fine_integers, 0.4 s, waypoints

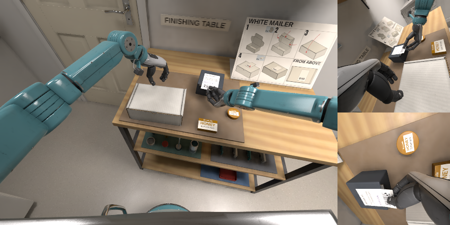R 624 -209 885, 92 36 -13, -16 5 -99, 0, tips 15 40 124, 20 50 125, 3 51 125. L 614 30 956, 0 0 -100, -56 83 0, 30, tips 15 -24 124, 21 -69 125, 4 -69 125. Base. Camera 123 -2 1407, 58 -1 -81, -2 -100 0
62364,-20867,88461,-14060,10751,-8005,0,1486,4002,12415,1988,4977,12480,317,5083,12539,61352,3045,95589,-9186,30008,-20,2994,1519,-2404,12396,2080,-6888,12487,419,-6908,12512,0,0,0

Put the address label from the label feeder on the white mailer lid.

59657,-19589,93691,-14215,11127,-7487,0,1733,6018,11581,1955,3782,11947,430,4301,12153,61339,3049,95599,-9186,30007,-22,2989,1534,-2398,12393,2077,-6895,12485,416,-6900,12516,1,2,0
